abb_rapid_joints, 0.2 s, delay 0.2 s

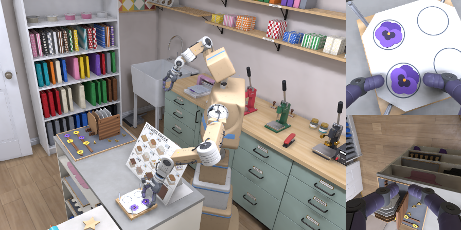R joints 147 22 -116 114 -70 21 37, 419 -205 1192, 42 -8 -90, -68 63 -37, 12, tips 0 -14 146, 0 14 146. L joints 93 93 -118 109 -45 -29 -138, 327 590 890, 39 26 -88, 56 -83 0, 48, tips 0 33 131, 0 -32 131. Torso joints 548. Base. Camera 7 1692 2031, 16 -87 -48, -98 -21 5
T_ROB_R: MoveAbsJ [147.2,21.7,-116.3,113.5,-70.4,21.3,37.2], vmax, fine, tool0;
T_ROB_R: g_MoveTo 11.8;
T_ROB_R: Set_thumb [0.0,-14.3,145.8];
T_ROB_R: Set_index [0.0,14.1,146.4];
T_ROB_L: MoveAbsJ [93.3,93.1,-118.1,109.5,-45.2,-28.6,-138.2], vmax, fine, tool0;
T_ROB_L: g_MoveTo 48.4;
T_ROB_L: Set_thumb [0.0,32.9,130.6];
T_ROB_L: Set_index [0.0,-32.0,131.2];
Set_torso [548.5];
Set_base [0.0,0.0,0.0];

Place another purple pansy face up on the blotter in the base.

T_ROB_R: g_MoveTo 11.9;
T_ROB_R: Set_thumb [0.0,-13.8,145.8];
T_ROB_R: Set_index [0.0,14.5,146.4];
T_ROB_L: MoveAbsJ [96.0,91.3,-114.0,110.3,-54.6,-27.7,-131.4], vmax, fine, tool0;
T_ROB_L: g_MoveTo 48.7;
T_ROB_L: Set_thumb [0.0,33.3,131.4];
T_ROB_L: Set_index [0.0,-31.9,131.2];
Set_base [-0.2,0.1,0.0];
